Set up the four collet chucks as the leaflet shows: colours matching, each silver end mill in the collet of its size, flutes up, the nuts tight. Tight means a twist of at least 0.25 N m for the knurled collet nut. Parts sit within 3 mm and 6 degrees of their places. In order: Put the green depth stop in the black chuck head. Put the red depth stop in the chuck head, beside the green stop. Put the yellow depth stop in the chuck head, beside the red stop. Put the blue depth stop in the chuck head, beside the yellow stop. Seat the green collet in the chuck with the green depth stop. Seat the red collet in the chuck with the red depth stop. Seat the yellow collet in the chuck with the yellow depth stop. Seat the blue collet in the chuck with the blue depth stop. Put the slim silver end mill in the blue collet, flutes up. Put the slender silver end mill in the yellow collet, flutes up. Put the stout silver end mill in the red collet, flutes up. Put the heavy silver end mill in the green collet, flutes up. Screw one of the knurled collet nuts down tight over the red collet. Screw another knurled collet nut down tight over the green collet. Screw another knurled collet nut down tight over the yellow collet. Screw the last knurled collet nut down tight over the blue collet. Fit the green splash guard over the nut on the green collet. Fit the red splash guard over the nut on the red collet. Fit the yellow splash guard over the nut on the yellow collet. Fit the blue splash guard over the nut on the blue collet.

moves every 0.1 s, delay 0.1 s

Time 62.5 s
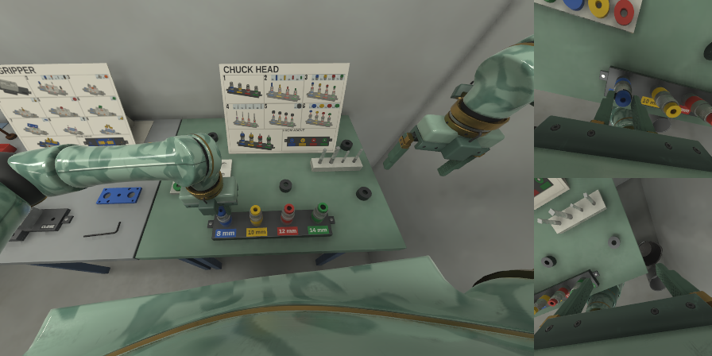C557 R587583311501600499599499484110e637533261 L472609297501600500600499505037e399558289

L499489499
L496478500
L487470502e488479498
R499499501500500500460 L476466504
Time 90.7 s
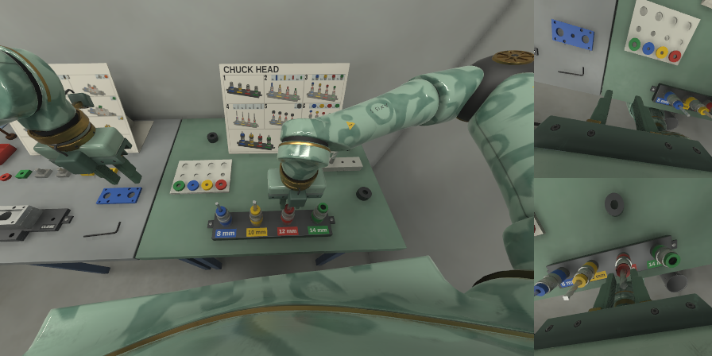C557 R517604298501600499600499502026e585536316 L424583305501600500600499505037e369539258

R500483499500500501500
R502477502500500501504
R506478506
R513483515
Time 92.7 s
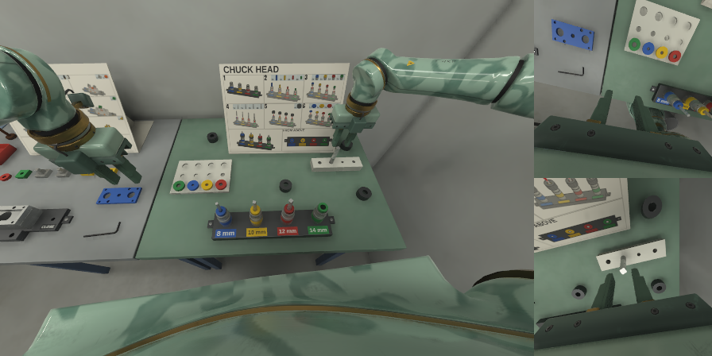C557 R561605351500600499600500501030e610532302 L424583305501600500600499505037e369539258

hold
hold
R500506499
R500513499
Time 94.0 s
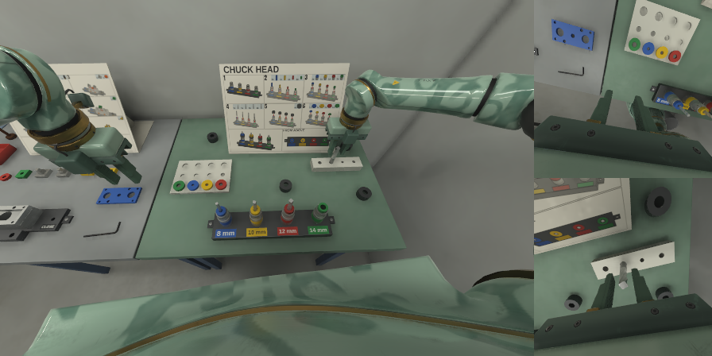C557 R561615352500600499600500500030e608537303 L424583305501600500600499505037e369539258

hold
hold
R500498500
R500490500501500499500
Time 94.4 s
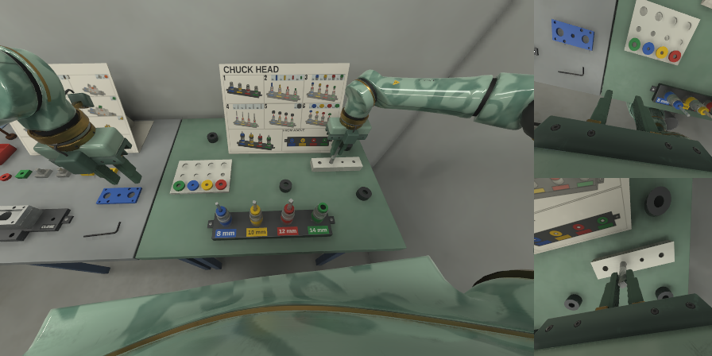C557 R561615351500600499600500500014e609537303 L424583305501600500600499505037e369539258

R500481499
R499472496
R497467491
R492466479
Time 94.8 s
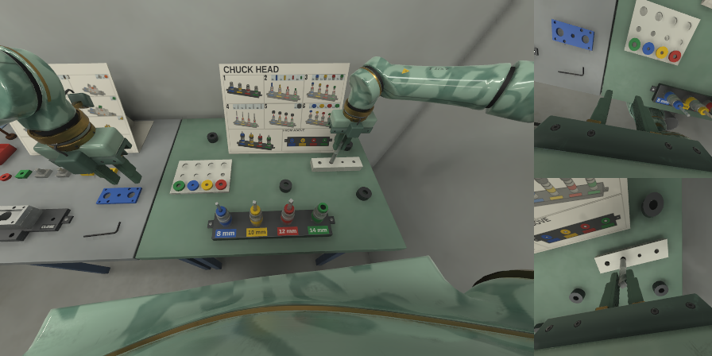C557 R561606350501600500600499500014e610534302 L424583305501600500600499505037e369539258

R487468468
R483471459
R482477455
R481481453
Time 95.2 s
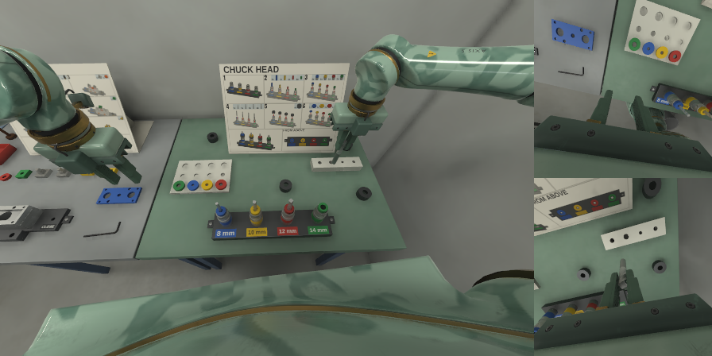C557 R555593336501600500600499500014e614527299 L424583305501600500600499505037e369539258

R481484452
R480487452
R480489452
R481491453
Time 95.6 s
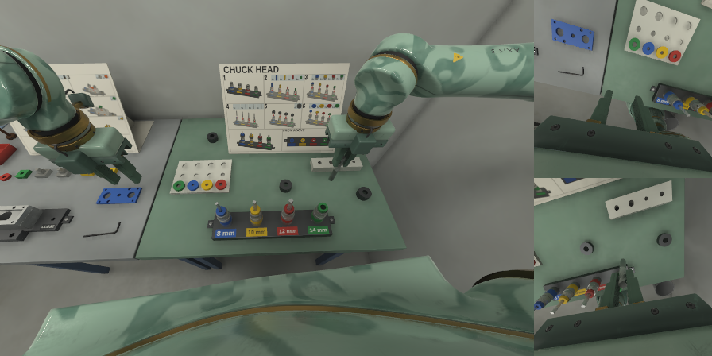C557 R547587316501600500600499500014e615525297 L424583305501600500600499505037e369539258

R482494456
R487498468
R492500480
R496501490
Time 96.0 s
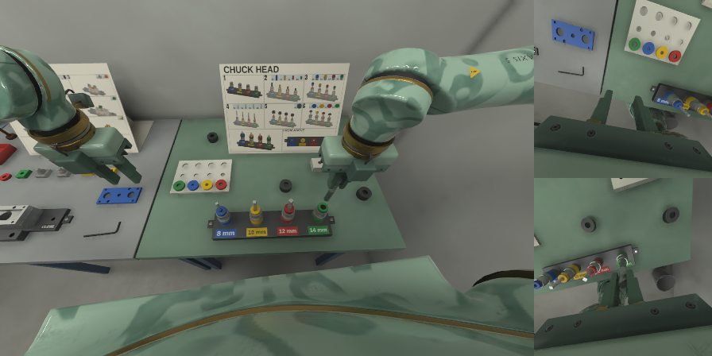C557 R540585301501600500600499500014e612523300 L424583305501600500600499505037e369539258

hold
hold
hold
R500505498
R499510497
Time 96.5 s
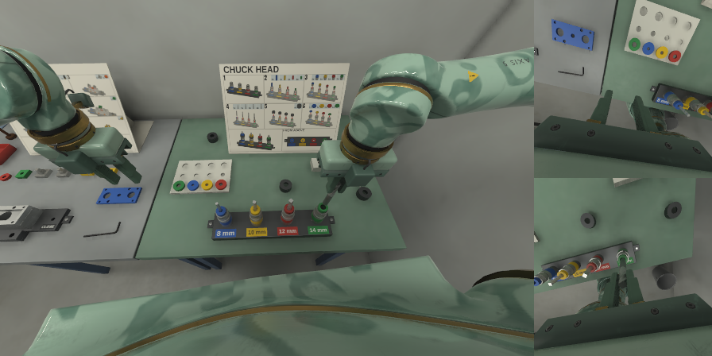C557 R540585299501600500600499500014e610524301 L424583305501600500600499505037e369539258

R499510498
R499507499
R500506499
R500508499
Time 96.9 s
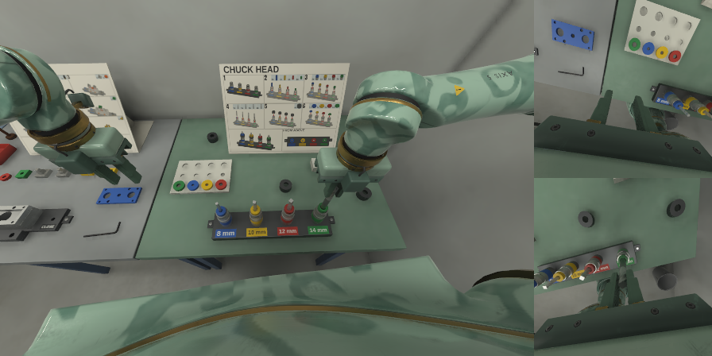C557 R539589299501600500600499500014e610526302 L424583305501600500600499505037e369539258

R500514500
R500519500
R500522500
R501522500
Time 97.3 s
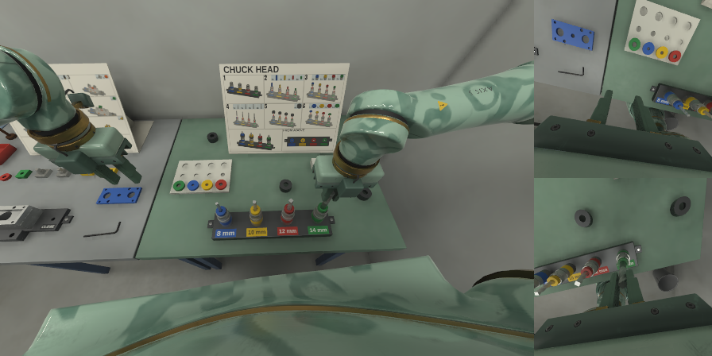C557 R539595299501600500600499500014e609529303 L424583305501600500600499505037e369539258

R500517500
R500512499
R500505499
hold
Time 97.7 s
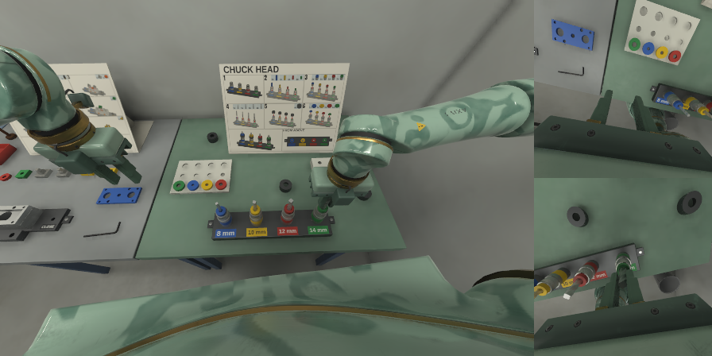C557 R539603299501600500600499500014e609534303 L424583305501600500600499505037e369539258

R500501500
hold
R500501500500500500515
hold
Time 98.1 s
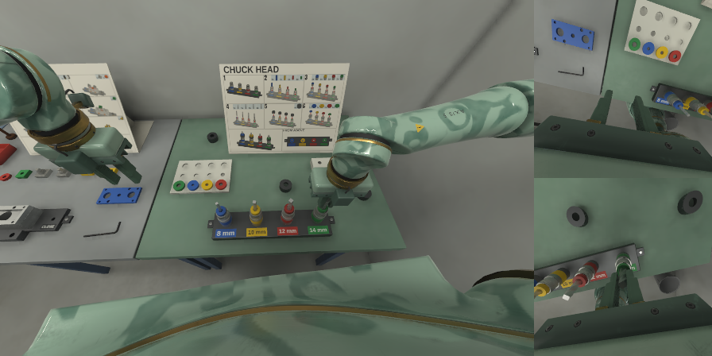C557 R539603299501600500600499500014e609534303 L424583305501600500600499505037e369539258

hold
hold
hold
hold
R501498499
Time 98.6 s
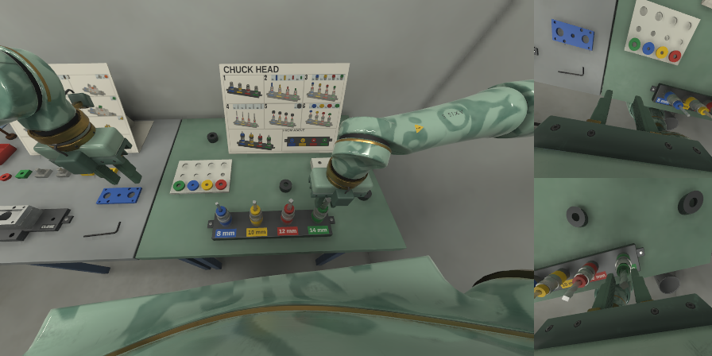C557 R539604299501600500600499500029e609534303 L424583305501600500600499505037e369539258

R500488499500500501500
R500477500499500501531
R504474502499499501500
R510477504500498500500
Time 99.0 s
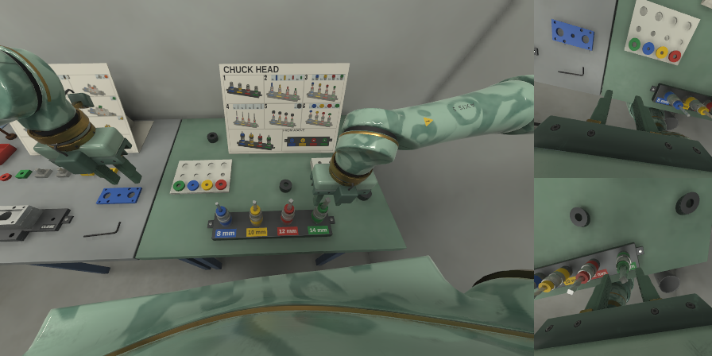C557 R539599299500600499600500500058e610532302 L424583305501600500600499505037e369539258

R523488511
R536500518500498499500
R544512522500497499500
R545520522500497500500
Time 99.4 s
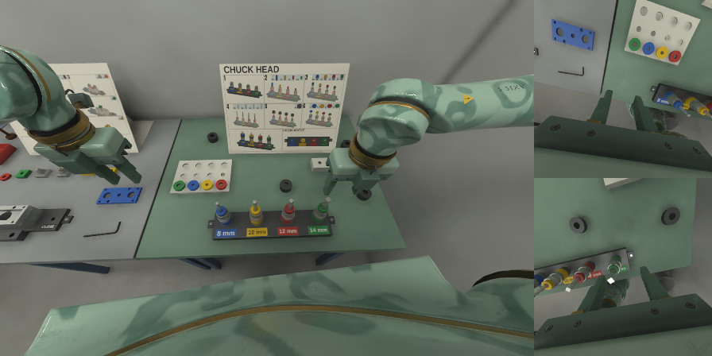C557 R549594303500600499600500503060e619528294 L424583305501600500600499505037e370539258

R544526523500497500500
R543529522501497499500
R541533521501496499500
R539535519500496499500
